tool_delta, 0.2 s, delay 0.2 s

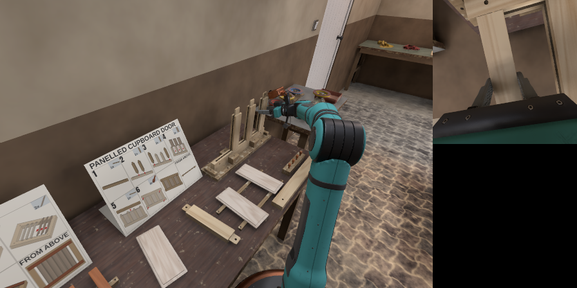R 277 577 1148, -72 34 61, -64 0 -76, 50. Base. Camera 774, 2 58 82, 100 -3 0

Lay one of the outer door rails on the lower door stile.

R503501501500500500516
